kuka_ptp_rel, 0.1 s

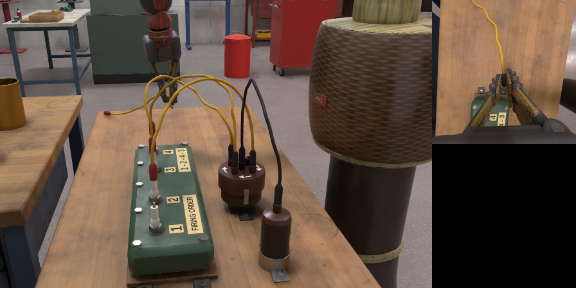R joints 17 24 57 66 -25 39 -85, 556 -232 175, -13 -23 -96, -99 4 12, 12. Torso joints 459. Base. Camera 803 908 512, -30 -87 -39, -95 32 0

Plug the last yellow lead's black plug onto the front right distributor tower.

PTP_REL {A1 -0.84, A2 -4.29, A3 3.47, A4 3.29, A5 -6.42, A6 -0.88, A7 5.45}
GRIP(0.0)
